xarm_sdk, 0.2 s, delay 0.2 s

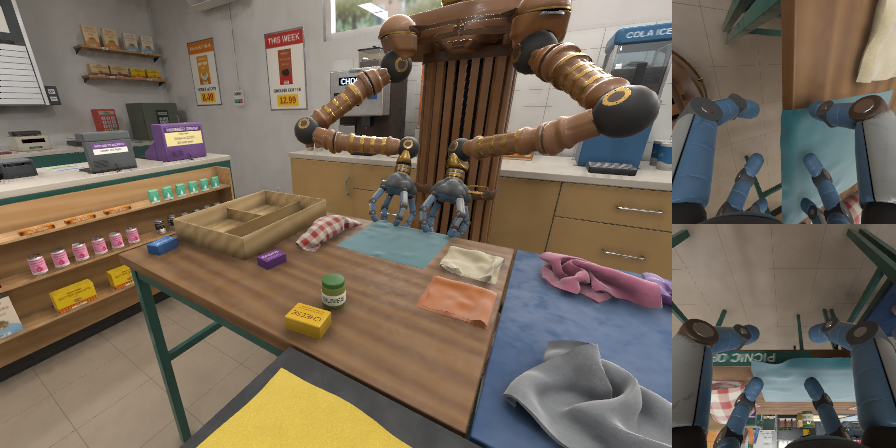R 415 -91 4, 49 0 -87, 61 71 35, 91, tips 0 -56 179, 55 0 179, 0 55 179, -55 -1 179. L 415 94 4, 48 0 -87, 62 71 34, 91, tips 0 55 179, 55 0 179, 0 -55 179, -55 -1 179. Base. Camera 1377 333 391, -77 -53 -36, -56 83 -2
right.set_servo_cartesian([414.9, -91.1, 4.0, 158.3, 20.1, 131.2])
right.set_gripper_position(397)
right.move_thumb(0.0, -55.5, 178.7)
right.move_index(55.3, 0.0, 178.9)
right.move_middle(0.1, 55.4, 178.9)
right.move_ring(-55.4, -0.5, 178.5)
left.set_servo_cartesian([414.8, 93.6, 3.8, 158.7, 20.1, 131.1])
left.set_gripper_position(396)
left.move_thumb(0.0, 55.3, 179.0)
left.move_index(55.3, 0.1, 179.3)
left.move_middle(0.1, -55.4, 179.1)
left.move_ring(-54.8, -0.6, 179.1)
base.move(0.0, 0.0, 0.0)

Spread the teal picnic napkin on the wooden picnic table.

right.set_servo_cartesian([435.2, -91.8, 0.4, 155.7, 22.4, 130.3])
right.set_gripper_position(427)
right.move_thumb(0.0, -59.0, 178.7)
right.move_index(59.3, 0.0, 178.9)
right.move_middle(0.1, 59.3, 178.9)
right.move_ring(-59.3, 0.4, 178.5)
left.set_servo_cartesian([435.0, 93.9, 0.5, 155.5, 22.5, 130.0])
left.set_gripper_position(429)
left.move_thumb(0.0, 59.3, 179.0)
left.move_index(59.3, 0.1, 179.3)
left.move_middle(0.1, -59.4, 179.1)
left.move_ring(-58.8, 0.3, 179.1)
base.move(0.1, 0.0, 0.0)
